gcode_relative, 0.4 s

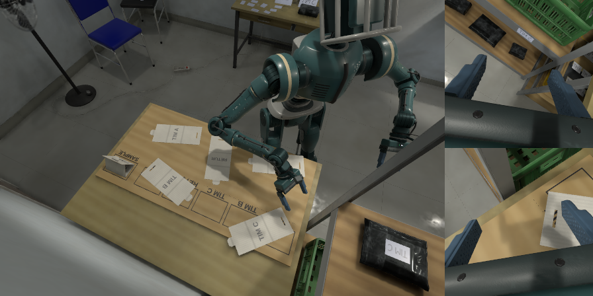R 443 -242 126, 67 25 -70, 41 -91 7, 104. L 431 214 136, 64 -35 -69, -33 -93 17, 80. Base. Camera 654 -624 1050, -50 15 -85, 29 96 0

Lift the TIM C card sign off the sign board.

T1 G91 G1 X22.1 Y-102.4 Z-10.4 A-14.8 B15.2 C14.9 S104.0
T2 G91 G1 X-0.7 Y16.3 Z28.9 A-18.8 B19.4 C-0.9 S70.0
